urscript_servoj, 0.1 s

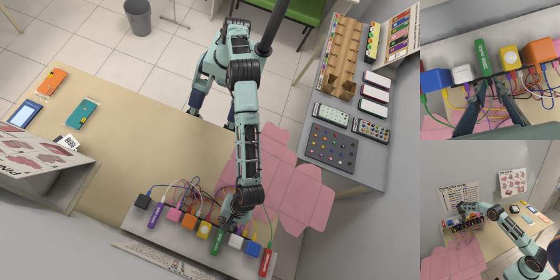R joints -16 60 11 55 -20 53 32, 718 229 144, 25 -2 -97, -3 -100 2, 22. Torso joints 383. Base. Camera 819 102 1105, -38 -4 -92, -34 93 10
servoj([-0.2780, 1.0464, 0.1902, 0.9641, -0.3452, 0.9285, 0.5630])
rq_move(215)
set_torso([0.383])
set_base([0.000, 0.000, 0.0000])

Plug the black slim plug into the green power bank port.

servoj([-0.2776, 1.0230, 0.1896, 0.9944, -0.3446, 0.9217, 0.5685])
set_base([0.000, 0.000, 0.0002])
